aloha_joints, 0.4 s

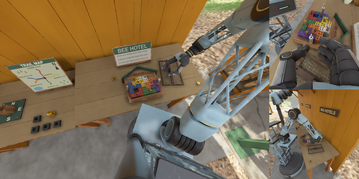R joints 5 31 4 113 29 80 -69, 500 123 154, -58 52 -63, 64 77 4, 27, tips 0 -26 176, 30 24 178, 0 24 178, -30 24 178. Torso joints 451. Base. Camera -4 224 759, 39 14 -91, 34 -94 0
[0.087, 0.543, 0.067, 1.971, 0.504, 1.395, -1.201, 0.18, 0.000, -0.026, 0.176, 0.030, 0.024, 0.178, 0.000, 0.024, 0.178, -0.030, 0.024, 0.178, 0.451, 0.000, 0.000, 0.000]

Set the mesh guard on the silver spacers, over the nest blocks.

[-0.002, 0.546, 0.049, 1.905, 0.329, 1.308, -1.265, 0.18, 0.000, -0.026, 0.176, 0.030, 0.024, 0.178, 0.000, 0.024, 0.178, -0.030, 0.025, 0.178, 0.452, 0.000, 0.000, 0.000]
